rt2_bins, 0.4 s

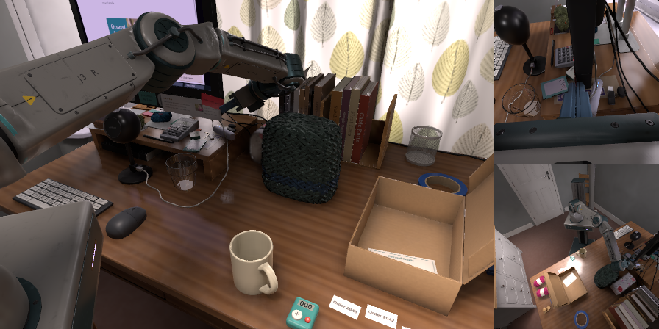R 482 577 197, -59 61 -53, 72 69 0, 0. Camera 308 -265 524, 22 83 -52, 96 -29 -4

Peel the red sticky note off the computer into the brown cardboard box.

0 119 119 129 128 128 110 255
